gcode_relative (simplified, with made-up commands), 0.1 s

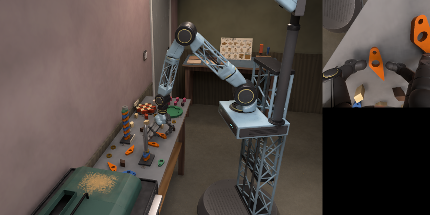R 552 -171 12, 3 1 -100, 94 33 3, 48, tips 0 -37 158, 30 122 159, 0 34 160, -30 124 157. Base. Camera 708 1483 1017, -8 -90 -43, -99 10 -2

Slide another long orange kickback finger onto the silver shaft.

G91 G1 X0.0 Y0.0 Z-1.3 A0.0 B0.0 C0.0 S48.1
